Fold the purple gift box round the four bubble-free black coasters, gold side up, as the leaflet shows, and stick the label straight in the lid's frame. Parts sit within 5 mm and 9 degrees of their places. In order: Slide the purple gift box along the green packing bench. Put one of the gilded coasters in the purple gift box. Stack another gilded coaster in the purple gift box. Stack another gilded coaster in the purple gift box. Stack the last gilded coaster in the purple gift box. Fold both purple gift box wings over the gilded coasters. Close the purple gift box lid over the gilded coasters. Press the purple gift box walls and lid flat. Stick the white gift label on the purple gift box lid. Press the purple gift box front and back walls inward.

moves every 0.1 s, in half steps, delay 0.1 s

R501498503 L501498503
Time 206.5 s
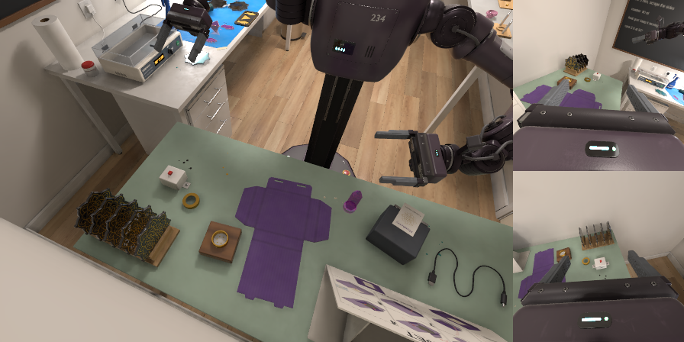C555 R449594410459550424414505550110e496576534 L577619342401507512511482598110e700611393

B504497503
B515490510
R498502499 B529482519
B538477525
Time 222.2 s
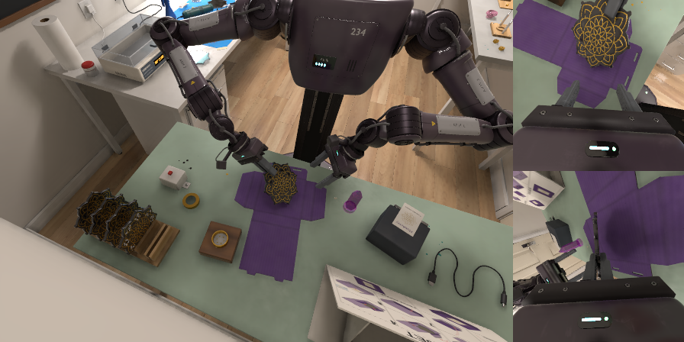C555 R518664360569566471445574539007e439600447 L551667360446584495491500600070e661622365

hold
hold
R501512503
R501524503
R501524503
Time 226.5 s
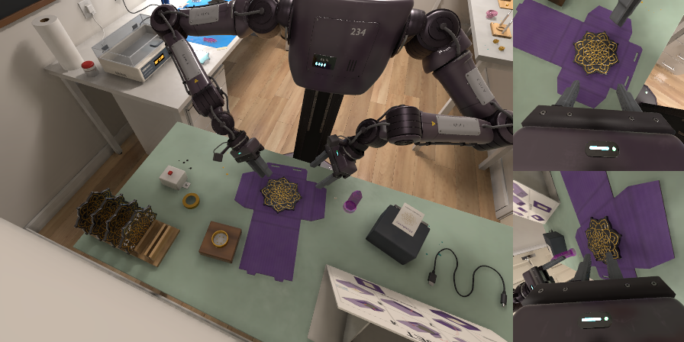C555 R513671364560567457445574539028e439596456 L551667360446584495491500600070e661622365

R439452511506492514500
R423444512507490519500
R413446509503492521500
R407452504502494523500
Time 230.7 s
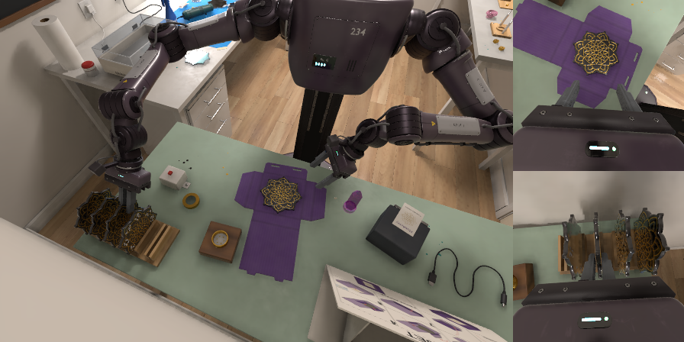C555 R413662328478582447408500539007e439600439 L551667360446584495491500600070e662622365

hold
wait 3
R504472502
R504442502
R504420502497500501500
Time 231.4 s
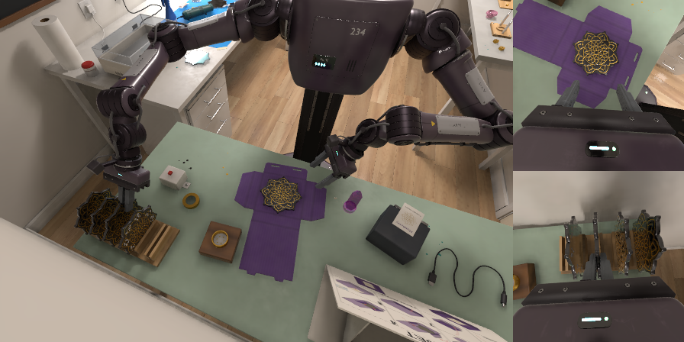C555 R413658328478582447408500539007e439600439 L551667360446584495491500600070e662622365

R506416510498500499500
R513430533500500496500
R525452559503498490500
R534472581502498487500
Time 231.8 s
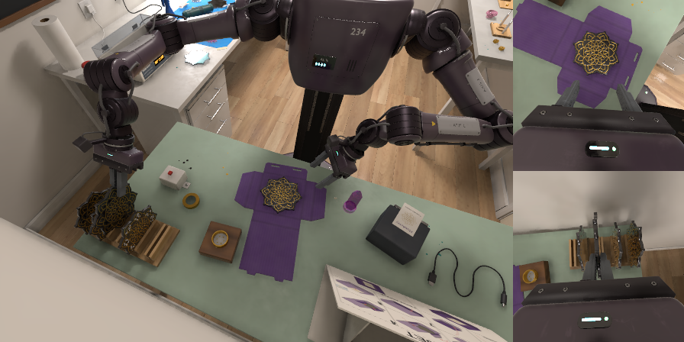C555 R415643333480583447408502538007e438596441 L551667359446584495491500600070e662622365

R543484594503498484500
R557494590504498482500
R568502575505498480500
R582512555506496474500
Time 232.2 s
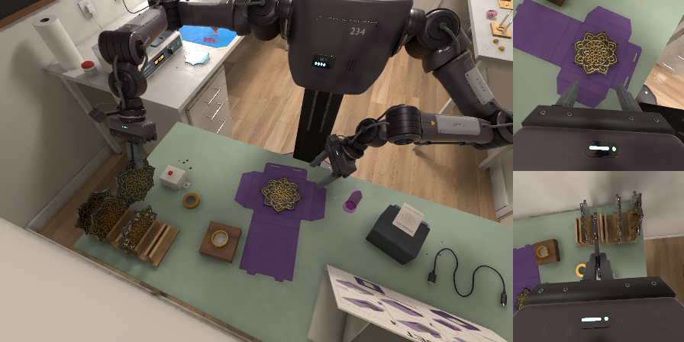C555 R425640352491586449408512538007e438587459 L551667360446584495491500600070e662622365

R596520540508496470500
R607526527508496469500
R611528518506496469500
R615530515506494469500
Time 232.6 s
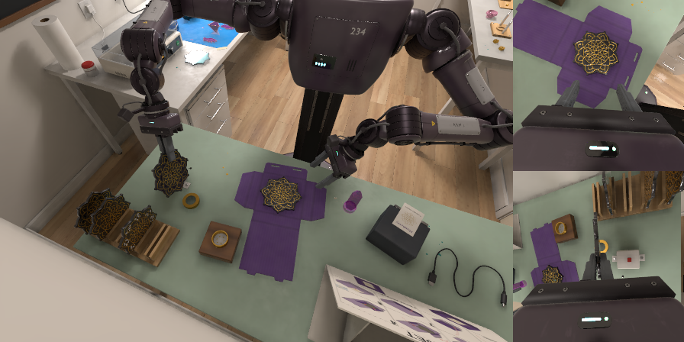C555 R446644360511588454412530536007e440581466 L551667360446584495491500600070e662622365

R617528516507494468500
R617526516507496468500
R615528515506496469500
R614526513506496469500
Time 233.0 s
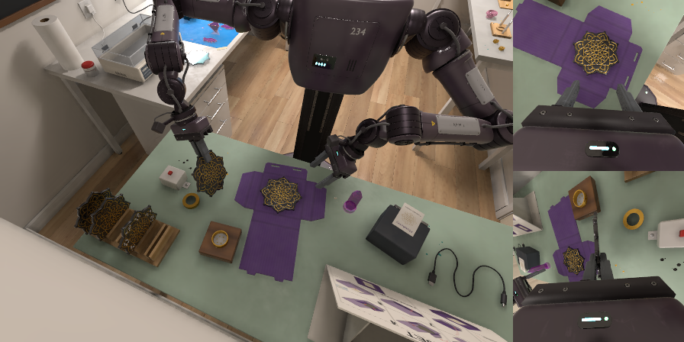C555 R471651363533585460420548536007e440582466 L551667360446584495491500600070e662622365

R612526512507496468500
R611524505506496469500
R609522495507496472500
R603518485506496474500
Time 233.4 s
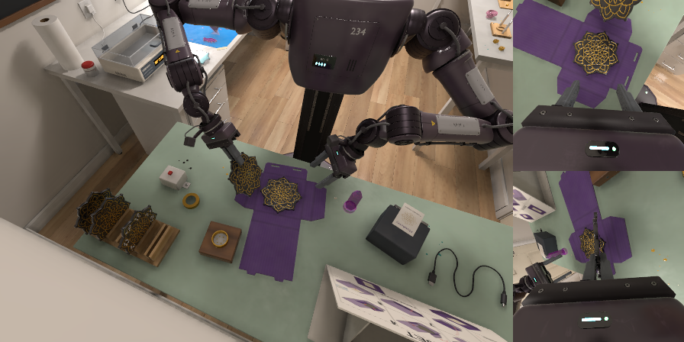C555 R495657365553577465432563537007e439586461 L551667360446584495491500600070e661622365

R594516481505498476500
R578514482505498480500e500544453
R562510486502498486500e501530461
R543504490501498489500e502524472
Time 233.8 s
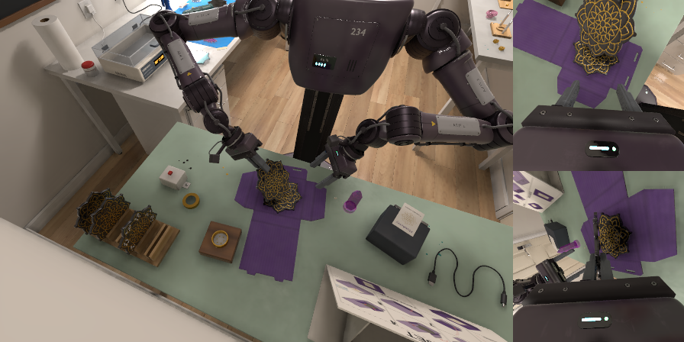C555 R514661361566569470443572538007e438597450 L551667360446584495491500600070e661622365

R527502495502500492500
R514500498
hold
hold
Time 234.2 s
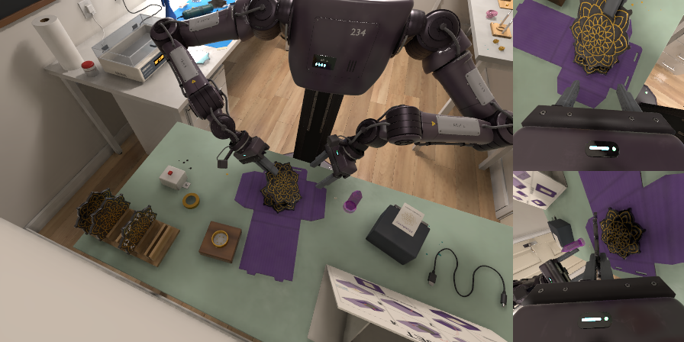C555 R519662359570566471446575539007e439601446 L551667360446584495491500600070e661622365

R501498503
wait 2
R501512503
R501524503
R501524503
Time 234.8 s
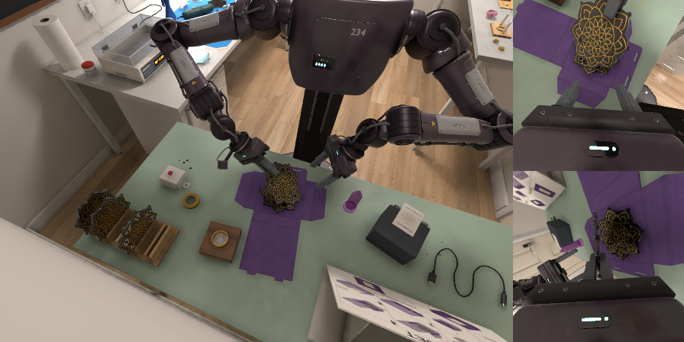C555 R519664359570566471446574539007e439601446 L551667360446584495491500600070e661622365

R499518502500498500521
R499510502
hold
hold
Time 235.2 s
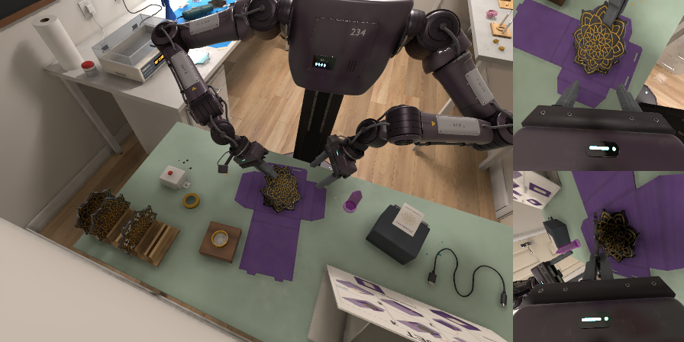C555 R519667359570566472446575539014e439603446 L551667360446584495491500600070e661622365

hold
hold
R501500503
R494514508
R487532514
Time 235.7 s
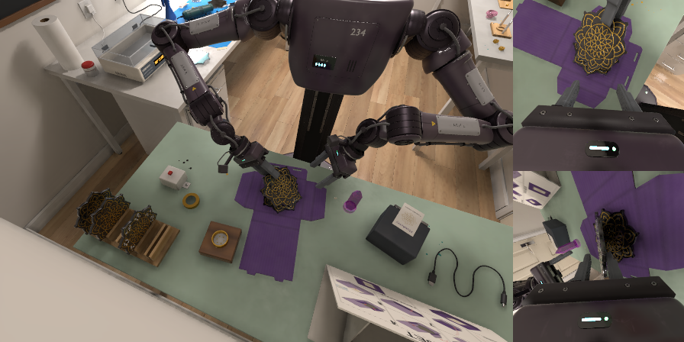C555 R519668360570566472446575538028e439603446 L551667360446584495491500600070e661622365

R484540515
R485542513
R486538511497502501500
R485534513496506503500
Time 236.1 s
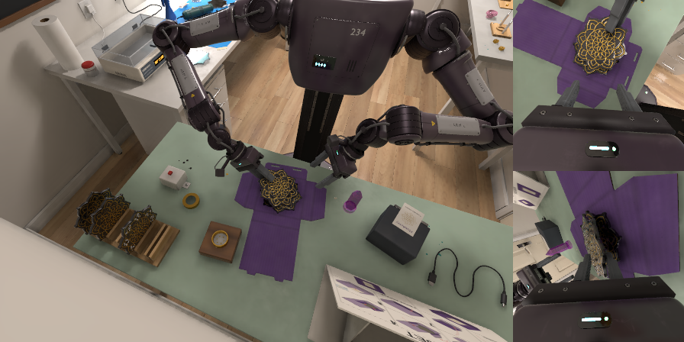C555 R515677362570566472446575538028e439603447 L551667360446584495491500600070e661622365

R481522517492512507500
R480510519487516509500
R483502516489516508500
R489500510493512505500
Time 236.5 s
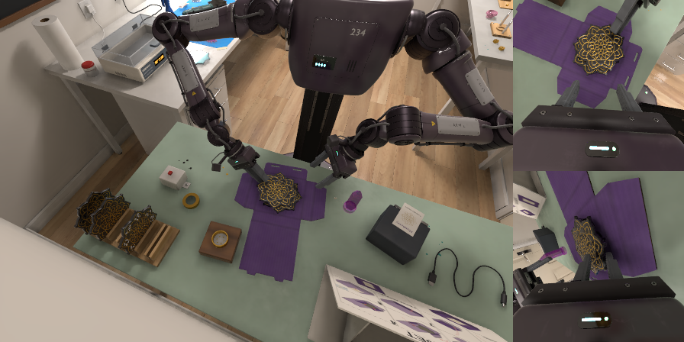C555 R511681366564566461446575538028e439600453 L551667360446584495491500600070e661622365

R502500501
R513500491497502501500
R519498487
R520498490
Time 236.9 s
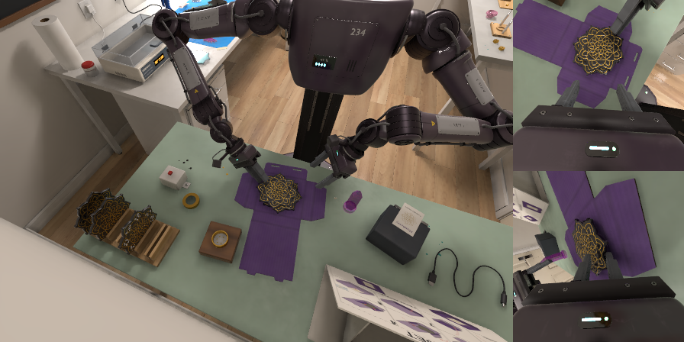C555 R511682365561566456446575538028e439599455 L551667360446584495491500600070e661622365

R520498490
R515496492
R503482499
R494466508
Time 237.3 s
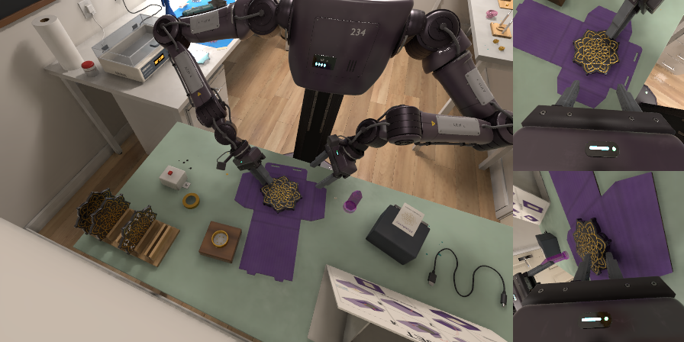C555 R514681363561566456446575538028e439602453 L551667360446584495491500600070e661622365

R493458510
R497458505
R499466502
R500476500
